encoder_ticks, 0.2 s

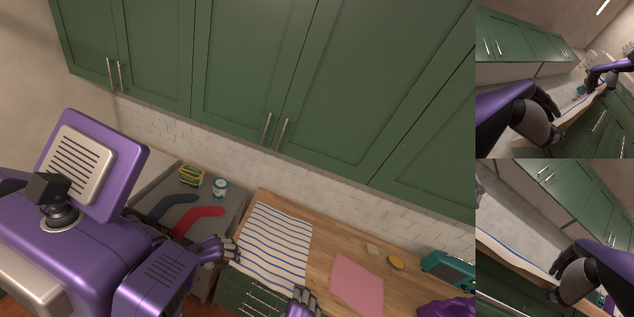R joints -12 4 75 120 98 -59 -59, 425 -826 57, 84 -10 -53, 52 -9 85, 36, tips 26 51 218, 37 113 219, 7 112 219, -22 111 213, -48 115 191. L joints 45 -10 -92 105 -35 -56 74, 424 -486 60, 44 -67 -60, -41 44 -80, 31, tips 27 -53 218, 37 -109 220, 7 -111 219, -22 -112 213, -48 -116 191. Torso joints 393. Camera -120 -542 1105, 78 22 -58, 39 -90 18
1914,2090,2900,3419,3160,1381,1381,36,26,51,218,37,113,219,7,112,219,-22,111,213,-48,115,191,2565,1933,999,3237,1645,1405,2893,31,27,-53,218,37,-109,220,7,-111,219,-22,-112,213,-48,-116,191,393

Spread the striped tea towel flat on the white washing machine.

1910,2092,2905,3422,3165,1379,1386,34,26,48,218,37,108,219,7,107,219,-22,106,213,-48,110,191,2564,1928,999,3239,1646,1400,2888,22,27,-58,218,37,-103,220,7,-106,219,-22,-107,213,-48,-111,191,393
